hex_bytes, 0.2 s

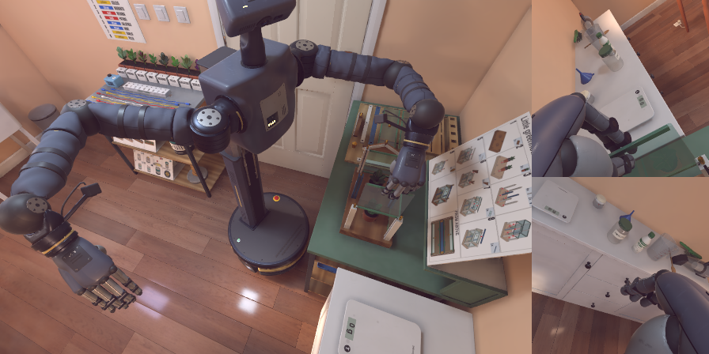R -371 555 170, 0 100 0, 78 0 -63, 96, tips 15 -12 123, 21 106 124, 4 106 125, -13 107 122, -28 104 102. L 299 611 403, -10 99 -4, 32 7 95, 0, tips 15 -39 124, 24 -51 126, 6 -52 125, -10 -43 56, -22 -41 51. Base. Camera 913, -6 79 61, 100 8 0

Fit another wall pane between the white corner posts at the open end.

8008008008008008000008008008008008008008008008008008008008008008007F9802844800800800FFE800800800800800800800800800800800800800800800800800800
